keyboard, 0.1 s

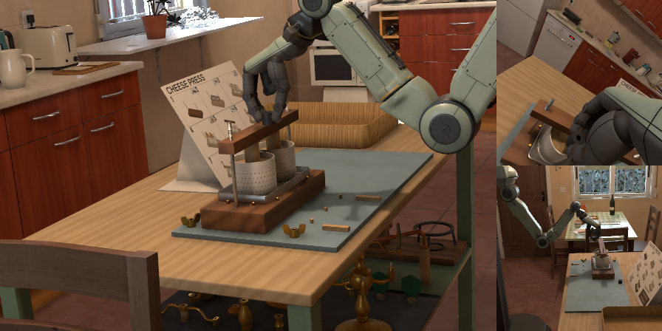R 15 331 1667, -1 100 1, -82 -2 58, 15, tips 20 38 148, 31 73 150, 8 71 150, -13 51 67. Base. Camera 574, -2 25 97, 100 8 0

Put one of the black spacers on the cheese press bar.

> a17 r10 s9 x15
